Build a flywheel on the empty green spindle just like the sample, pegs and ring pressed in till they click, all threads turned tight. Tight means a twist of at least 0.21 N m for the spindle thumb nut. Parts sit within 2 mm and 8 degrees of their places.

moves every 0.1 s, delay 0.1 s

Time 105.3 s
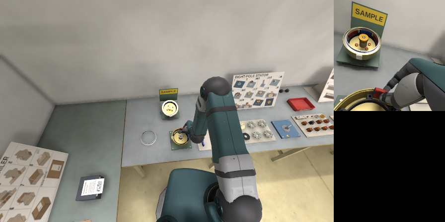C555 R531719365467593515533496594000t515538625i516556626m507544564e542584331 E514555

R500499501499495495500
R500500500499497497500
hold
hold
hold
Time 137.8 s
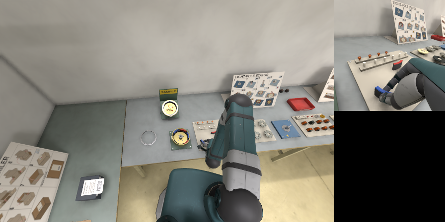C555 R566730343468584544577496564000t515537624i516556625m506544564e572608333 E514555

R500487500
R498475500500499500500
R488468501500496500500
R476466501500492500500
R464469502500489500500
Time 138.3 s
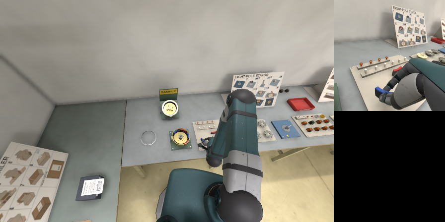C555 R563720344467584542574496567000t515537624i516556625m506545563e567595333 E514555

R457475502500487500500
R452482501500485500500
R450487500500484500500
R448493497500484501500
R449498493500485501500
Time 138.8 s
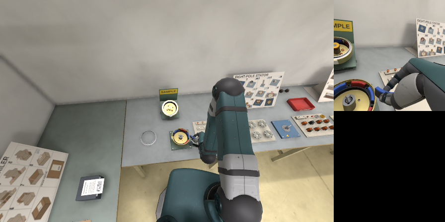C555 R540709343458585532555495584000t515537624i516556625m506545563e546585331 E514555

R454507492500486501500
R462516492500488500500
R477521495500493500500
R490520497500497501500
R497515497
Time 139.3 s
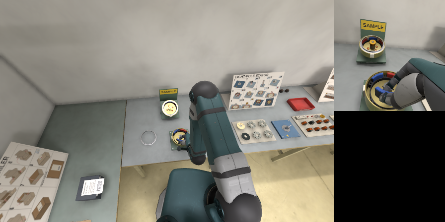C555 R522715340452585523537496593000t515537624i516556625m506545563e532593332 E514555

R498509496
R499504498
hold
hold
R500500499500502502500
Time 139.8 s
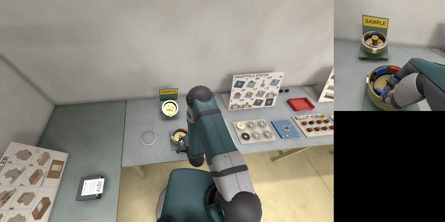C555 R521719339451584523537496593000t515537624i516556625m506545563e531596333 E514555

R501500498501504505500
R501500498501505506500
R501500499500505506500
R501500500
R501500501
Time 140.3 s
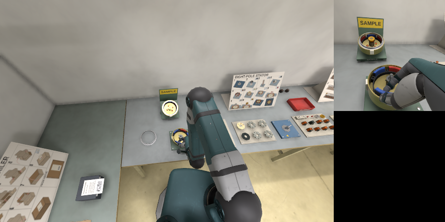C555 R521719338446580527544499590000t515537624i516556625m506545563e531599333 E514555

hold
hold
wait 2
R499500499499501501500
R499500500
R500500501499500500500
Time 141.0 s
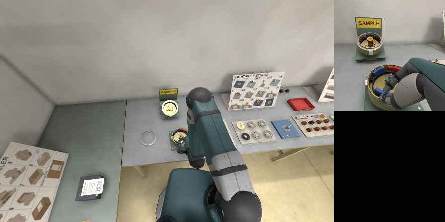C555 R521719339446579527545500590000t515537624i516556625m506545563e531599333 E514555

hold
hold
hold
R500500499
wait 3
R501500501
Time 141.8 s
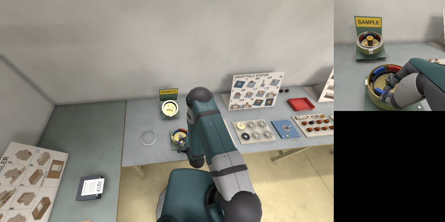C555 R521719339446580527544500590000t515537624i516556625m506545563e531598333 E514555

hold
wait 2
Rt501504499i500496499
Rt499500500i500499500
Rt500498500i500502500
Rt500496500i499504500
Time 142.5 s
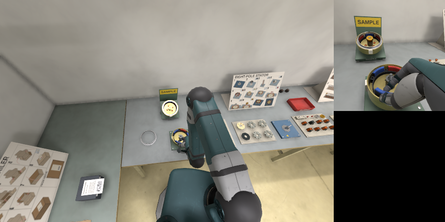C555 R521719339446580527545500590000t515536625i516557626m506545563e531598333 E514555

Rt500496500
hold
Ri500502500m500500502
Rm500499507
Rm500499505
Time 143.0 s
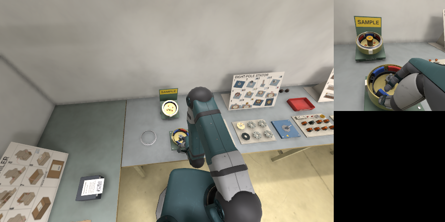C555 R521719339446580527545500590005t515532625i515561626m507545564e531598333 E514555

hold
Rm500499504
hold
hold
Rm500500502
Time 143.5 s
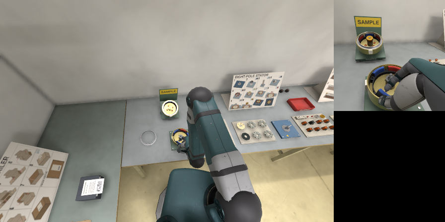C555 R521719339446580527545500590005t515532625i516562626m507543573e531598333 E514555

Rm500501502
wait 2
R500494500t501499500i500501500
R500488500
R500490499
R500496500t500499500
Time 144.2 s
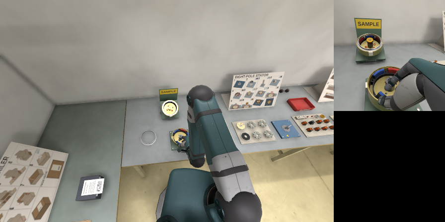C555 R521716339446580527544500590007t515531625i516562626m507544574e531595333 E514555

R500499500
hold
hold
R498501503496506507500
R497503506492511513500
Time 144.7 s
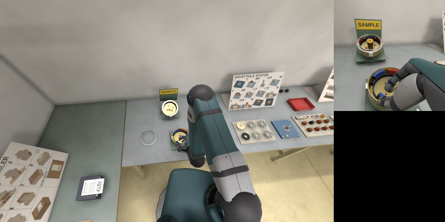C555 R520716339444578527547504588007t515531625i516562626m507544574e531594333 E514555

R497506506492511512500
R498508504495507507500
R499509501497503504500
R500509500499501501500t500506500i500494500
R500506500
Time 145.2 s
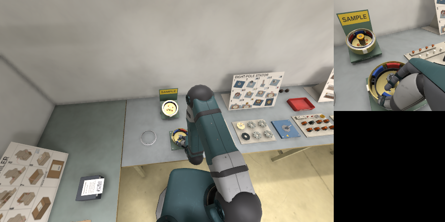C555 R519720341438573527556517581006t515531625i516562626m507544574e530596333 E514555

R501502500500500500500t500506500i501493500
Rt500506500i501493500
hold
Rt500505498i501495498
Rt500509496i501492496m500500497
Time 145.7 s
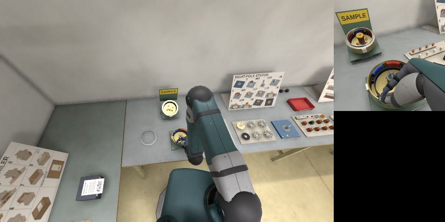C555 R519720341438573527556517581000t516536626i516555627m507544574e530596333 E514555

Rt500511496i501490496
Rt500508497i501494497m500500497
Rt500505499i501496499m500500497
Rm500500497
Rm500500497
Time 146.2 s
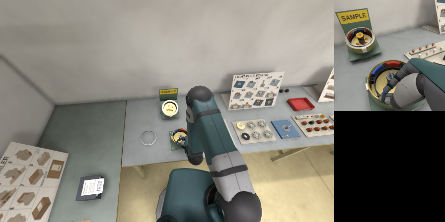C555 R519720341438573527556517581000t516536625i516556626m507544569e530596333 E514555

Rt499505498
hold
R498500501
R497498502500499500500
R496497502
R496496502500499500500
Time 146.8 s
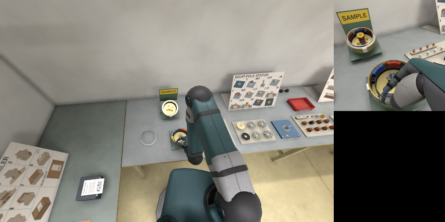C555 R518720341437573527555517581000t515536624i516556626m507544567e530595332 E514555

R498493501
R499490500
R499488500t501505499i501494498
R499488500t502506499i501493498
R500488500t502507498i501493497m500500499
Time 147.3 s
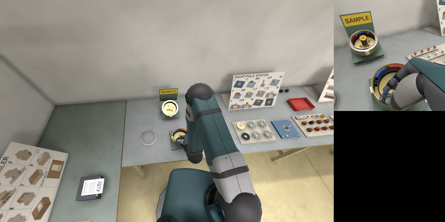C555 R517715342437573526555518582000t515536624i517556626m507544567e530590331 E514555

R500488500t502508498i501492497m500501498
R500488500t501505498i500495498
R500490499m499500500
R500493500t502504499
Rm500499502
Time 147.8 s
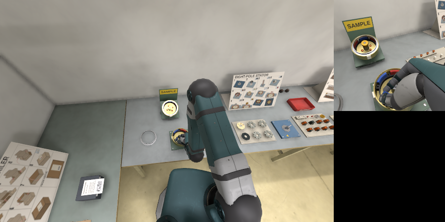C555 R518709342437573526555518582000t515536624i516556626m506544566e530584329 E514555

hold
hold
R508491503501500497500
R517483506502500495500
R523482508502500493500
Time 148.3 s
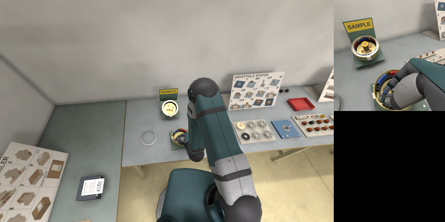C555 R520707343439575527555515582000t516536625i516556626m507544568e534579328 E514555

R525486508501500492500
R526490510501500492500
R527494511501500492500
R528498511501500491500
R529501510501500491500
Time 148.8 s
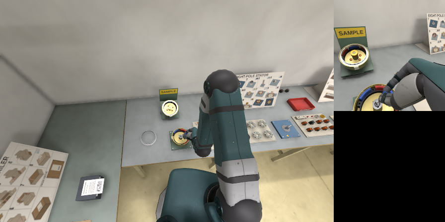C555 R533701348451582529557505582000t516536625i516556626m507544568e545572326 E514555

R529502511501500491500
R529504511500500491500
R528507510500499491500i501496499
R527510510500499491500
R525514509500499492500
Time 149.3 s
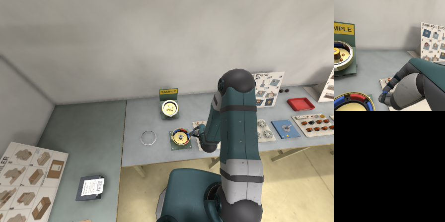C555 R548704353464589529556495583000t516536625i516556626m507544568e555574326 E514555

R524517508499499493500
R520519507499499494500i501494498
R515519505500499495500i500494498
R509519502t501506498m500500499
R504518500500500499500t500505499i500495499
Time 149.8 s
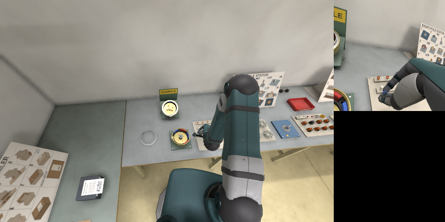C555 R558714357474592528554490584000t516536625i516556626m507544568e561583330 E514555

R502517500
R501517500m500500501
R501516500i501495498
R500514499
R500509500
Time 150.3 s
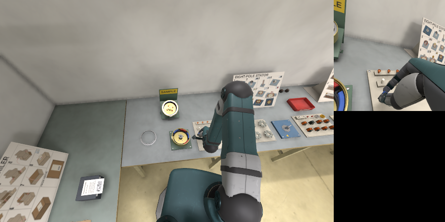C555 R559723357474592528554490584000t516536625i516556626m507544568e562592333 E514555

hold
R501501500
hold
hold
hold
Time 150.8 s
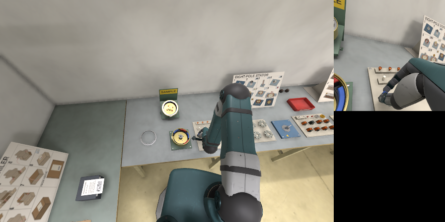C555 R559725357474592528554490584000t516536625i516556626m507544568e562593333 E514555

R499502501497497498500
R498504502494493495500
R497505503492491493500
R497506503491491493500t501505499
R498506502493493495500t502506498i501494498m500500499
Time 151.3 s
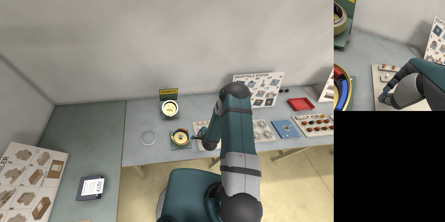C555 R558727358479597515543495590000t516536625i516556626m507544568e561591333 E514555

R499505501496495497500
R500505500t501506498m500501498
R500506500t500504499i500495499m500500499
hold
Rm500500501
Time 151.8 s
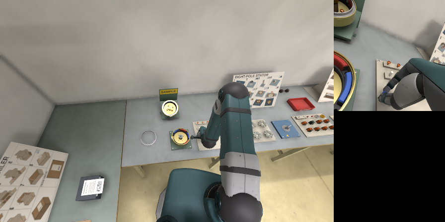C555 R558730358482598511539497592000t516536625i516556626m507544566e560592333 E514555

Rt501505498i501495498
Ri501496498
hold
Rt500505499
Rt500503499i500497499
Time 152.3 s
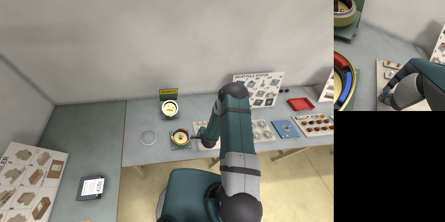C555 R558730358482598511539497592000t517536624i516556625m507544567e560592333 E514555

Rt500501500i500499500
Rt500499500i500501500
Rt500497500i500503500
Rt500495500i499505500
Rt500493500i499507500m500500502
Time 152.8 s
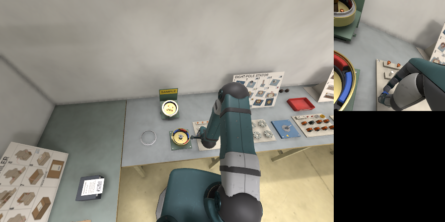C555 R558730358482598511539497592003t516533624i516559626m507544567e560592333 E514555

Rt499496500
Rm500500502
R501498500499499499500m500500502
R505488499499496496500m500500502
R509479498498491491500m500500502
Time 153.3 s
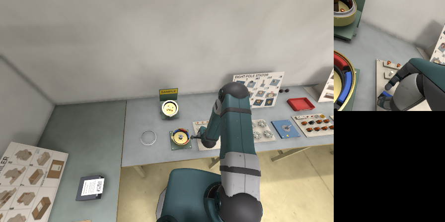C555 R558728357484598510537497593010t515529624i515564626m507544571e561590332 E514555

R513484497497487487500m500500502
R514494496497486486500
R509499497498490491500m499500502
R504500499499496496500
hold
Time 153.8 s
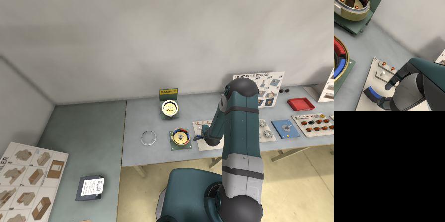C555 R564724356500600505519495598010t515529624i515564626m506544573e563585330 E514555

Rm500499501
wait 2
R495505501500500501500
R490511501500499501500
R492515501500499501500
R497513501t500505500i501494500
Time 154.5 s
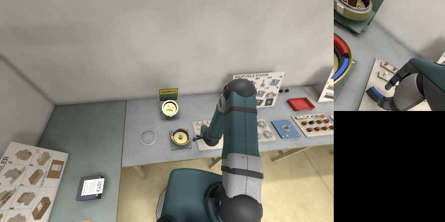C555 R562727356499600505518496598010t515529624i515564626m506543574e562588332 E514555

R499508500
Rt500505500i501494500
Rt499505500i500494500
Rt499504500i500494500
Rt500505500i501494500
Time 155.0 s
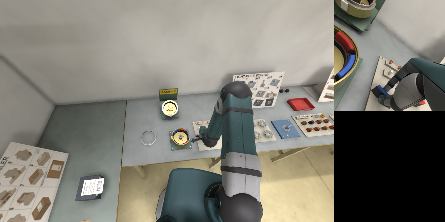C555 R561730356499600505518496598000t515535625i516557626m506543574e562591333 E514555

Rt501503499i501496499
Rt501507498i501493497m500500498
R500501500500501501500t501508497i501491496m500500497
R501501500501507505500t501510497i501491497m500500497
R502500499503513510500i502490497m500500497
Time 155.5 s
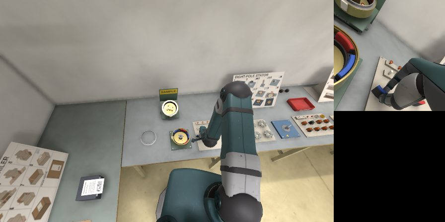C555 R561730356497600505520496598000t515536625i516555626m506543572e562591333 E514555

R503500498505519514500m500500497
R503501498507522516500m500500497
R503501497510524519500
R503502496513525520500m500500497
R503502496515523520500
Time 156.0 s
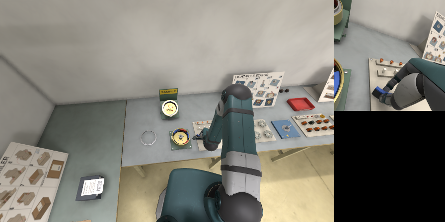C555 R561730356474594523556495583000t514536625i517554626m506543568e565597334 E514555

R502503496516520518500m500500497
R502503496515516515500
R501503497512511511500m500501497
R500501500501500500500
R500499502491491491500
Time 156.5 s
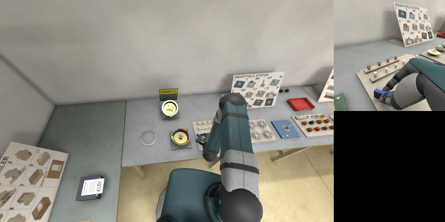C555 R562730356462576552578496562000t514536624i517554626m506544564e566608335 E514555

R500498502491492492500
hold
R500499500499499499500
hold
Rt503510497i501491497m500501500
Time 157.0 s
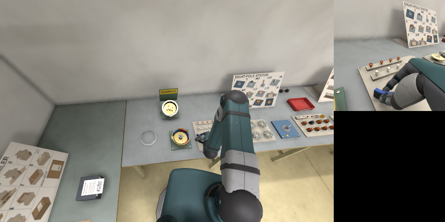C555 R562730356465584541572495570000t515536625i517554626m506544563e566603334 E514555

hold
R500501500501501501500
R500501499506505505500
R501502497511510510500
R501502497515512512500
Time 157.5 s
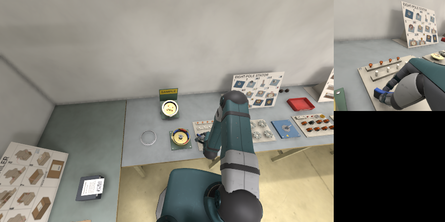C555 R562730356464580547575495566000t515536625i517555626m506545563e567608335 E514555

R501503497517511513500
R500504497518509512500
R500504497517507510500
R500501499506502504500
R501499501495498497500
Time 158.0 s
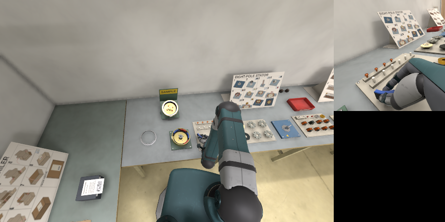C555 R562731355459555573586495551000t515536624i517555626m506545563e567624334 E514555

R501498501493497496500
hold
R500500500
R500500500500500500500
R500500500
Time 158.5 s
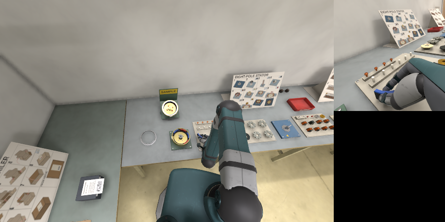C555 R562730355460562568584496554000t516536625i517555626m506545563e567620335 E514555

hold
R500498500
R499487500
R497474499500499500500
R488466496500497500500
